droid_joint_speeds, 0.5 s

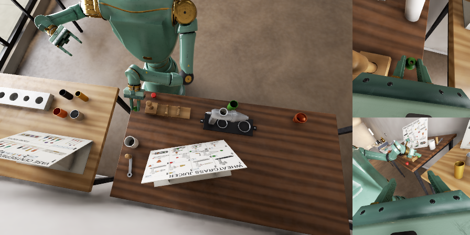R joints -37 36 67 127 -76 104 -84, 255 -366 210, 44 86 -25, 85 -49 -20, 80. L joints 52 11 -66 110 48 -123 -69, 511 6 51, 68 -2 -73, 1 -100 4, 27. Torso joints 298. Base. Camera 789 346 949, -28 -10 -96, -17 98 -5

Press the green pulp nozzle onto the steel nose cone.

[-0.15, -0.09, 1.11, 0.30, 0.16, 0.21, 0.63, 0.27, 0.21, -0.11, 0.71, -0.10, 1.13, -0.31, 0.15, 0.84, 0.000, 0.000, 0.000, 0.000]
